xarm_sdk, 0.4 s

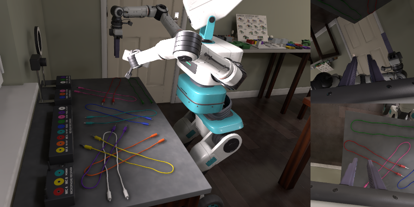R 419 -439 921, 0 0 -100, 0 100 0, 30. L 349 -181 988, -28 -92 -26, 91 -34 24, 30. Base. Camera 668 994 1370, -31 -82 -47, -95 31 9
right.set_servo_cartesian([419.1, -438.9, 921.0, 179.9, -0.2, 180.0])
right.set_gripper_position(197)
left.set_servo_cartesian([349.3, -181.0, 987.7, 136.7, 69.4, 27.9])
left.set_gripper_position(199)
base.move(0.0, 0.0, 0.0)

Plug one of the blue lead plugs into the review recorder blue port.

right.set_servo_cartesian([419.1, -438.9, 920.6, 179.9, -0.2, 180.0])
left.set_servo_cartesian([265.4, -102.5, 933.5, 134.0, 53.9, -8.9])
base.move(0.1, 0.0, 0.0)
